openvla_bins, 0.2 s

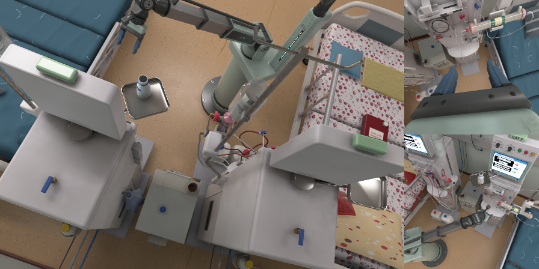R -337 -396 1274, -47 70 53, -86 -51 -9, 68. Camera 1889, 18 -30 -94

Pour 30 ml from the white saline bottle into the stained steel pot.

146 143 99 131 130 130 184
